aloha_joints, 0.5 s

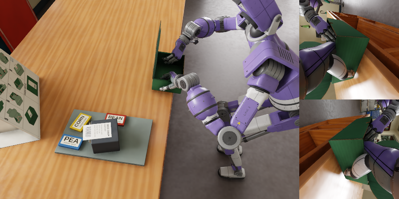R joints 66 52 -37 127 56 -55 -58, 527 -115 777, 73 0 -68, -8 99 -8, 3, tips 15 35 125, 20 53 125, 4 53 125, -12 50 121. L joints 61 44 -29 127 55 -62 -62, 526 103 779, 73 -1 -69, 8 99 7, 8, tips 16 -35 124, 21 -59 126, 4 -58 125, -13 -58 121. Torso joints 256. Base. Camera 467 1089 1737, 8 -68 -73, -99 -14 2
[1.064, 0.764, -0.511, 2.214, 0.955, -1.079, -1.076, 0.09, 0.016, -0.035, 0.124, 0.021, -0.059, 0.126, 0.004, -0.058, 0.125, -0.013, -0.058, 0.121, 1.153, 0.902, -0.648, 2.212, 0.981, -0.953, -1.006, 0.03, 0.015, 0.035, 0.125, 0.020, 0.053, 0.125, 0.004, 0.053, 0.125, -0.012, 0.050, 0.121, 0.256, 0.000, 0.000, 0.000]

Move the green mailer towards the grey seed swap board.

[1.060, 0.769, -0.509, 2.210, 0.962, -1.070, -1.088, 0.00, 0.020, -0.071, 0.105, 0.019, -0.034, 0.115, 0.005, -0.046, 0.120, -0.012, -0.048, 0.120, 1.150, 0.909, -0.643, 2.207, 1.003, -0.939, -1.019, 0.00, 0.014, 0.071, 0.107, 0.020, 0.032, 0.114, 0.005, 0.045, 0.121, -0.010, 0.041, 0.116, 0.256, 0.000, 0.000, 0.000]
